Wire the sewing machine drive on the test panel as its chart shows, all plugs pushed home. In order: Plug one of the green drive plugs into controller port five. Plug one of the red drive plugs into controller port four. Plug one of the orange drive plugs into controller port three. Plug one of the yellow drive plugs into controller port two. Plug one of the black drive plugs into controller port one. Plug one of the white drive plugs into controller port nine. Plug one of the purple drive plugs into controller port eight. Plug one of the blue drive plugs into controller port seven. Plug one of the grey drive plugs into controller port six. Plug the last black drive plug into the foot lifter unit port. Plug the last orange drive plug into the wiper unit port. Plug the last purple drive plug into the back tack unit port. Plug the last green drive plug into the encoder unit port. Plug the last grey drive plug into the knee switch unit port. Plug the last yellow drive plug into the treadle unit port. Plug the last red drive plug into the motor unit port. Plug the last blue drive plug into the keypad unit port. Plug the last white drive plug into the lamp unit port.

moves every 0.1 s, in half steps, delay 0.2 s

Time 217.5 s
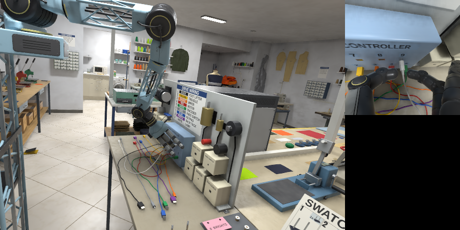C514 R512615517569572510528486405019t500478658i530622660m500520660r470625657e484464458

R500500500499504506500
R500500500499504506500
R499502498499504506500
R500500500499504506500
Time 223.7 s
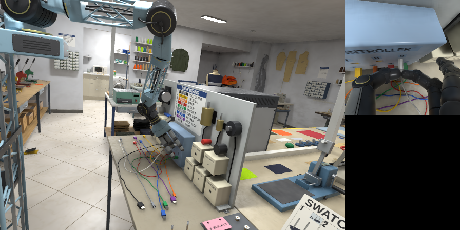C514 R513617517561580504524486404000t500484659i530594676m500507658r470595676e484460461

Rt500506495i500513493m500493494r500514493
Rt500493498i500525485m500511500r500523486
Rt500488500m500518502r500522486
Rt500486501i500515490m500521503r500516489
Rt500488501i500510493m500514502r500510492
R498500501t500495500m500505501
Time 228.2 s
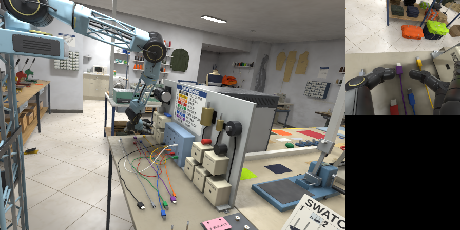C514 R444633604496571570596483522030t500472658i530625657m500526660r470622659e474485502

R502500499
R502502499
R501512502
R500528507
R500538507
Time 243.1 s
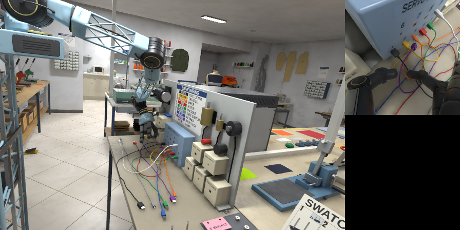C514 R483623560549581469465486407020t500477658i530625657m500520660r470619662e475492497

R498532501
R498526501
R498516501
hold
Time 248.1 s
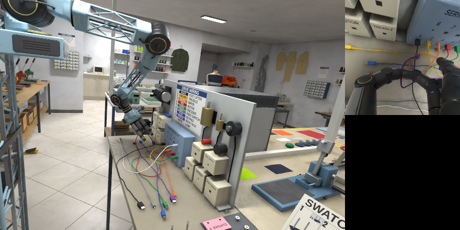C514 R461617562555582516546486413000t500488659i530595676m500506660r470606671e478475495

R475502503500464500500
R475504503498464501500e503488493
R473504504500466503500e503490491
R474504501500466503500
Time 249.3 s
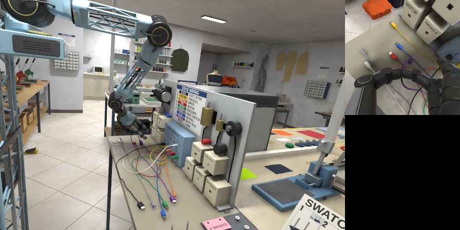C514 R445619564531583546592486464000t500488659i530595676m500506660r470606671e478467494

R494500502
hold
hold
hold
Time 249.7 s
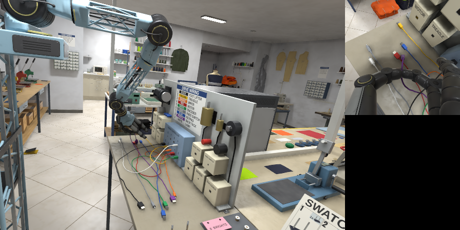C514 R443619564527583549595486472000t500488659i530595676m500506660r470606671e479466494

R500496500499496498500
R499492498499492496500
R499486498497486492500
R495484496498484490500
R496480498498482487500
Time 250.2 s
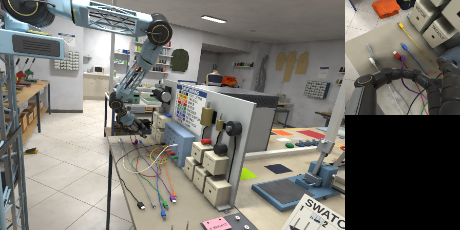C514 R443618564527583549595485475000t500488659i530595676m500506660r470606671e478465495

R495480496498480487500
R496482498498478487500
R494486499499478484500
R494492502500476483500
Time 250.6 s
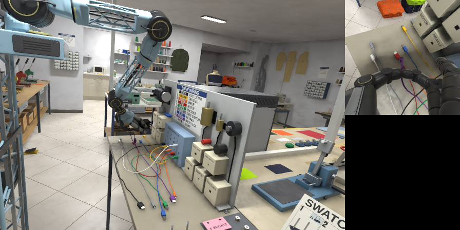C514 R442615564527581552596476487000t500488659i530595676m500506660r470606671e477460498

R492498506499474481500
R490502507501474480500
R490502507502474482500
R489502505502474482500
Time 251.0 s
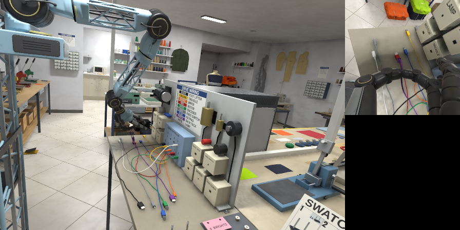C514 R441613564527578556594465504000t500488659i530595676m500506660r470606671e475458503

R491502504503474481500
R492502506506474481500
R492504506505474482500
R492508503506476484500
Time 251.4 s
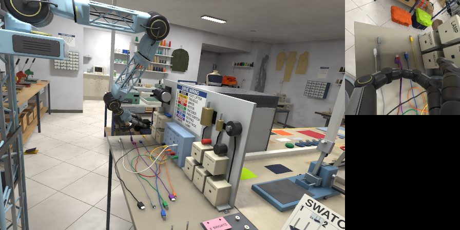C514 R439613566527574562586453520000t500488659i530595676m500506660r470606671e473460508

R493518500507480485500
R498530494505488489500
R501542487503496493500
R503546481500502500500
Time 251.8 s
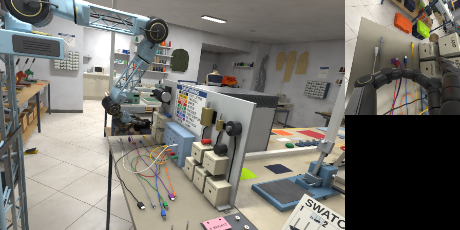C514 R437615567524568569575442531000t500488659i530595676m500506660r470606671e472464511

R505546472497504507500
R509542467495504511500
R508542465495504513500
R505536472494504516500
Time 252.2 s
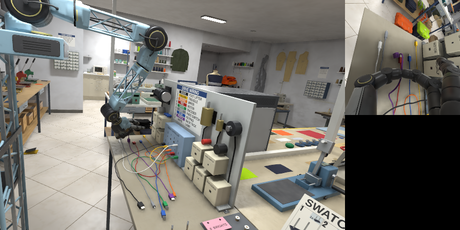C514 R438624563524568569574441532000t500488659i530595676m500506660r470606671e473473509

R506528481494504516500
R505520487494502516500
R505518489493502515500
R504516492493502515500
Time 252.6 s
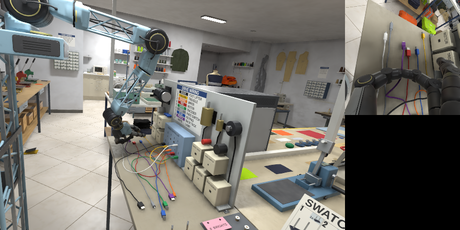C514 R439631558519572566581450531000t500488659i530595676m500506660r470606671e475477503

R503514493494502516500
R503514493494502516500
R504516492494502516500
R504516492494502516500
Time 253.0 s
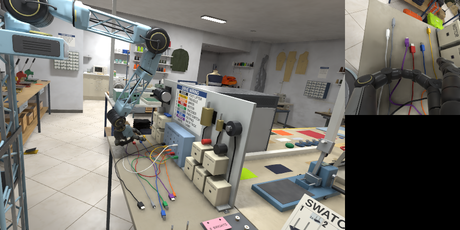C514 R440635556512577563586460532000t500488659i530595676m500506660r470606671e476476500

R504516492494502516500
R504512492495502513500
R504508495496502508500
R500504497
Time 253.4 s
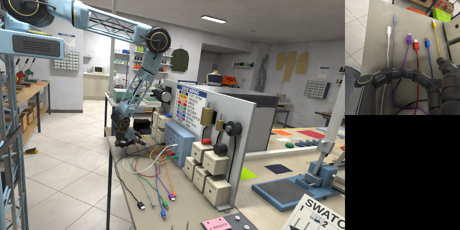C514 R440638554504580560590471532000t500488659i530595676m500506660r470606671e478476495

R500502500500500503500
R500500500
R500498500500500500500
hold
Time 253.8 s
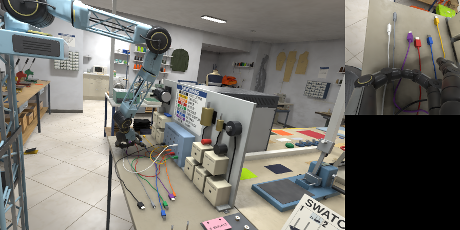C514 R441639553502581558592476531000t500488659i530595676m500506660r470606671e478476493

hold
hold
hold
R499500496502502496500
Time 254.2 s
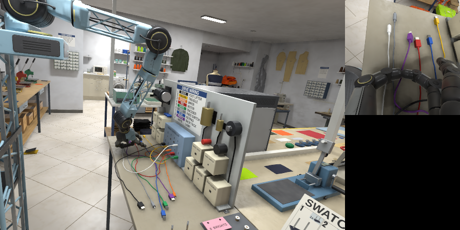C514 R441639553502581558592476531000t500488659i530595676m500506660r470606671e478476493

R499498491503502493500
R497496485503504491500
R499494484504506488500
R499496484504506485500
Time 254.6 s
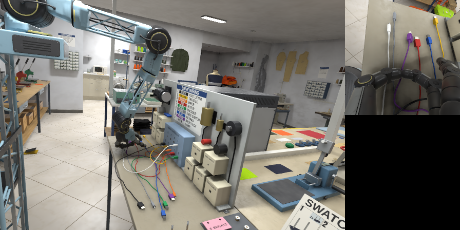C514 R440639553504581559591473530000t500488659i530595676m500506660r470606671e478477493

R499498484504506485500
R499498484504506485500
R500496483504506488500
R499496481503506491500
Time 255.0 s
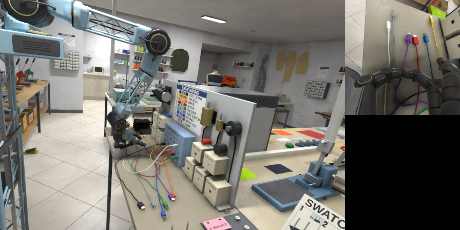C514 R440638550513578561590464526000t500488659i530595676m500506660r470606671e478479495

R500496478501506492500
R498500480500506500500
R500502483499506506500
R501502487499504508500
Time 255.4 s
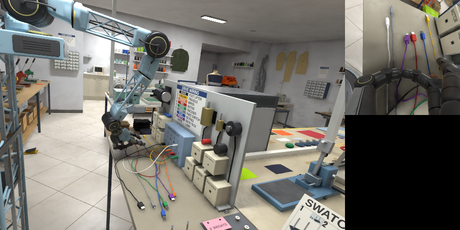C514 R441637546521576561588458522000t500488659i530595676m500506660r470606671e477482495

R500500490499504508500
hold
hold
hold
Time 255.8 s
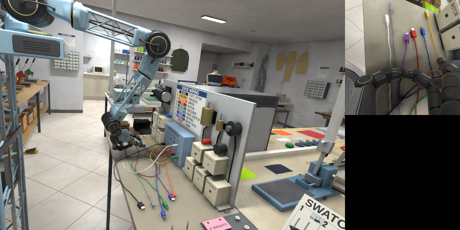C514 R441638543520577560590462519000t500488659i530595676m500506660r470606671e478481491

hold
hold
hold
hold
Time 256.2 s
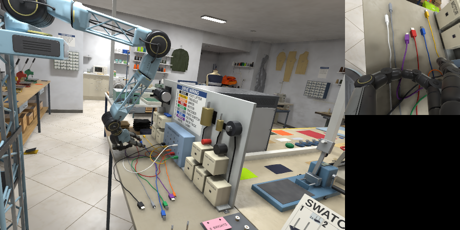C514 R441638543520578560591462519000t500488659i530595676m500506660r470606671e478481491

Rt500516488i500503499m500475481r500504497
Rt500504494i500514492m500492491r500510493
Rt500489498i500524486m500512498r500517487
Rt500485500i500522486m500519500
Rt500483501i500516489m500521502r500509492
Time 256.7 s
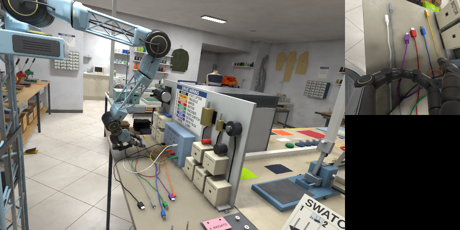C514 R441638543520578560591462519000t500488659i530598675m500506660r470607671e478481491

Rt500489502i500508493m500514502r500505495
Rt500495500i500505496m500505500r500503497
Rt500499500i500505496
Rm500499500
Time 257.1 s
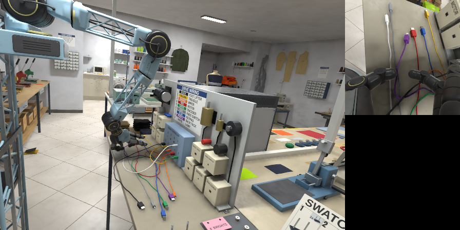C514 R441638543520578560591462519030t500473658i530620661m500526660r470622660e478481491

Rt500501500
Ri500502498
hold
hold
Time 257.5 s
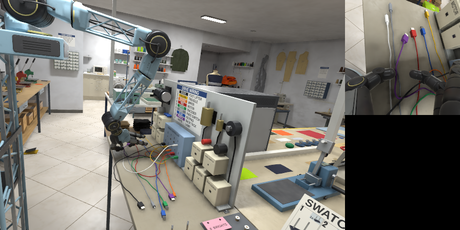C514 R441638543520578560591462519032t500472658i530623659m500526660r470625657e478481491

hold
Ri500503497
hold
R500494500
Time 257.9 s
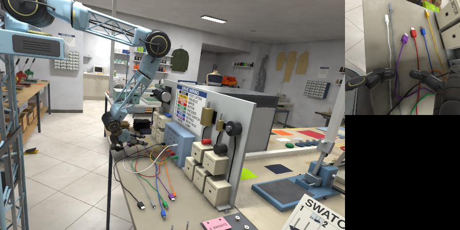C514 R441638543520578560591462519031t500472658i530623659m500526660r470625657e478481491

R500482500
R500472503500500503500
R500466507500498507500
R501470512501498512500
R499474516501498516500
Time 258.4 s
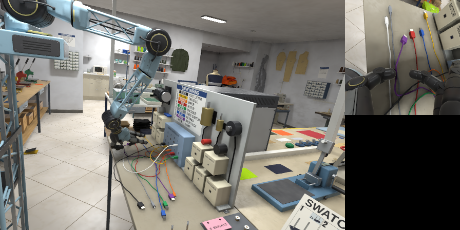C514 R440635543519578560591463519031t500472658i530622659m500526660r470625657e479478491

R498480518501500519500
R498482518500498522500
R499484516501498519500
R498486511500498514500
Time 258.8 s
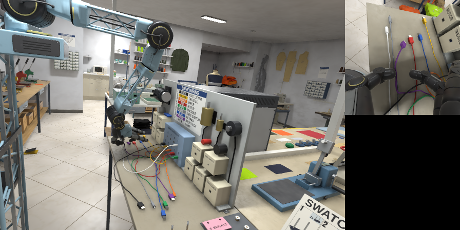C514 R440629546511579560594472519031t500472658i530622659m500526660r470625657e480471487

R499490506501498509500
hold
hold
hold
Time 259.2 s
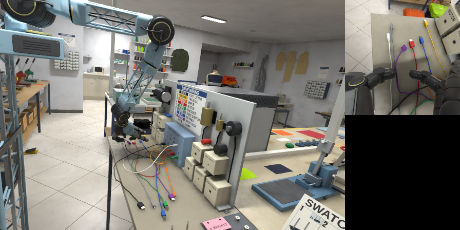C514 R440627548502580560596482520031t500472658i530622659m500526660r470625657e481467482

hold
hold
hold
hold
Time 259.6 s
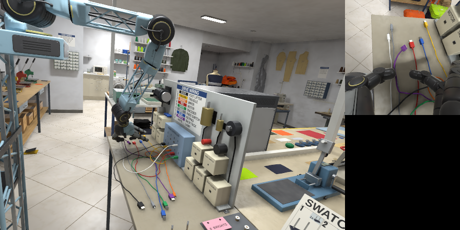C514 R440627548502579561596482521031t500472658i530622659m500526660r470625657e482467481

hold
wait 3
R496486505498506501500i500502498
R495470511498512501500t500503499i500501499m500495498r500498502
R493456517501520502500t500501500i500502498m500499500r500501500
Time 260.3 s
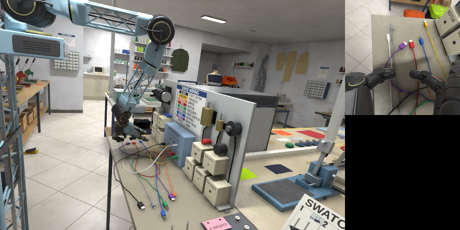C514 R440627548502579561596482521031t500472658i530622659m500526660r470625657e482467481

R490452521501528502500t500502499m500497499r500499501
R490456524500534500500t500505498i500499500m500492497r500495504
R489468530500536500500t500499500i500504497m500500501r500499500
R488486532502538499500t500502500i500502498m500496499r500501499
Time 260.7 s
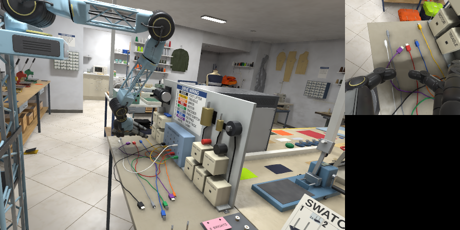C514 R438619551508579560598484508027t500473657i530621660m500524659r470625657e481462485

R491500533503540500500t500499501i500508493m500504502r500503497
R492508530502538499500i500505496
R492510530502538499500r500503497
R488512532502538499500r500508493
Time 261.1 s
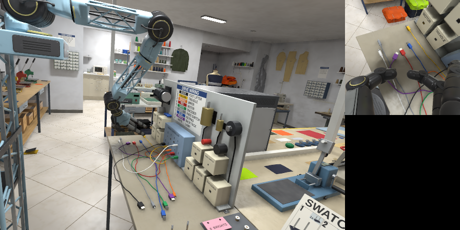C514 R437615557523579557597484482022t500475657i530620661m500520659r470619662e479464493

R491512533502540499500e484546543
R493514532502540499500e481550543
R492518535502538499500e480554538
R491530533502538499500r500504496
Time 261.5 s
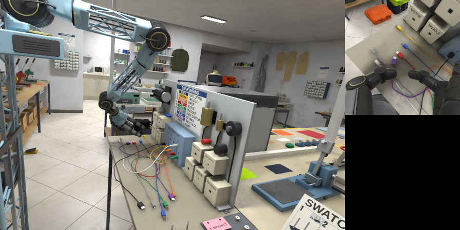C514 R436617563537579549589485457025t500475657i530625657m500523660r470620661e476473500

R491538533500536500500
R492552527500534500500
R493558525502528499500r500504496
R493552515502520499500r500503497
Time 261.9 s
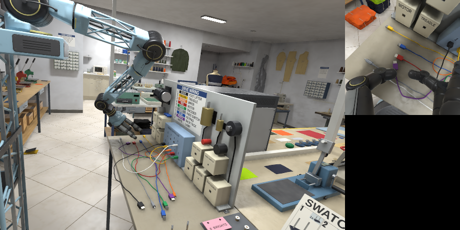C514 R434623570549578538574486435025t500475657i530625657m500523660r470622659e472485507

R497536509502512499500
R498516504
R498506501500502500500
Rr500503497
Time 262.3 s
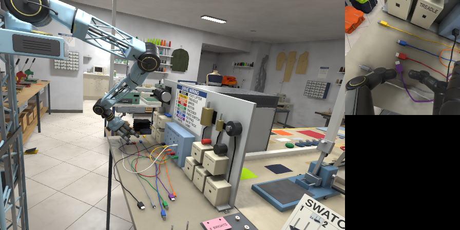C514 R434633574555578531563486424025t500475657i530625657m500523660r470621660e467498510

R500500500
hold
Rr500503497
R500502500
R504512502r500503497
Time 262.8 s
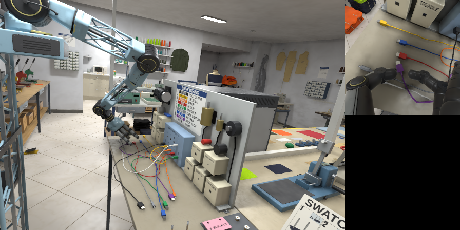C514 R433633574555578530562486423025t500475657i530625657m500523660r470620661e467499511

R507526503r500503497
R509536503r500503497
R508540501500498500500r500507494
R506534501
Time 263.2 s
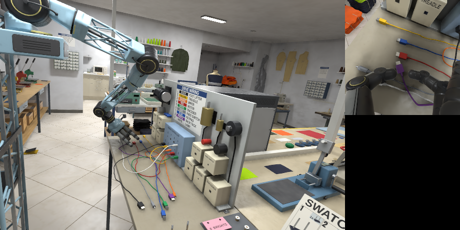C514 R434637574555578530562486423025t500475657i530625657m500523660r470618663e466500511

R500526500r500507494
R500514500
hold
hold
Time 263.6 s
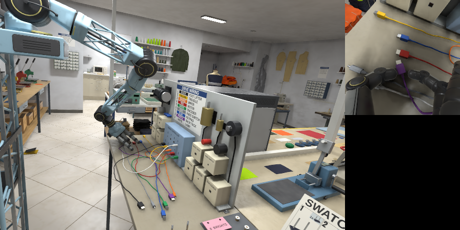C514 R435643575555578530563486424025t500475657i530625657m500523660r470624658e465505511

hold
hold
hold
Rt500503500m500497500
Rt500505500m500495500
